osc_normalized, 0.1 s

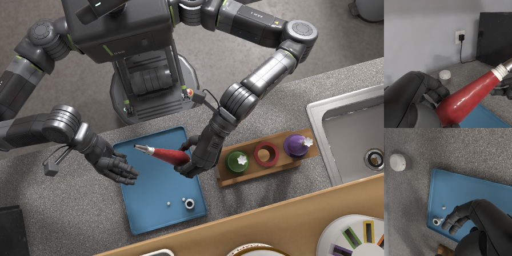R 510 -66 1110, 59 78 -19, 20 -37 -91, 39, tips 15 20 124, 24 74 126, 6 74 126, -10 40 66, -22 39 59. L 499 69 1111, -3 -65 -76, -92 32 -24, 30, tips 14 -26 124, 21 -73 125, 4 -70 125, -12 -60 124, -27 -60 109. Base. Camera 563 91 1913, -17 4 -99, 26 97 -1

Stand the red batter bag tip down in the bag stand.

[0.074, 0.006, -0.035, 0.147, 0.196, -0.188, 0.18, 0.000, 0.000, 0.000, 0.000, 0.000, 0.000, 0.000, 0.000, 0.000, 0.000, 0.000, 0.000, 0.000, 0.000, 0.000, 0.000, 0.000, 0.000, 0.000, 0.000, 0.000, 0.68, 0.000, 0.000, 0.000, 0.000, 0.000, 0.000, 0.000, 0.000, 0.000, 0.000, 0.000, 0.000, 0.000, 0.000, 0.000, 0.000, 0.000, 0.000]
